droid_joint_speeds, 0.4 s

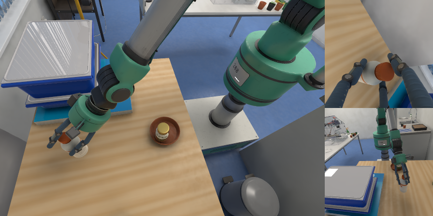R joints -16 34 34 73 0 -7 90, 985 271 170, 68 19 -70, 68 19 71, 63. Torso joints 163. Camera 746 496 690, -19 -51 -84, -97 21 10

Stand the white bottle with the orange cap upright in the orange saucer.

[0.01, -0.14, 0.09, 0.17, -0.02, -0.11, 0.02, 0.56, 0.000]
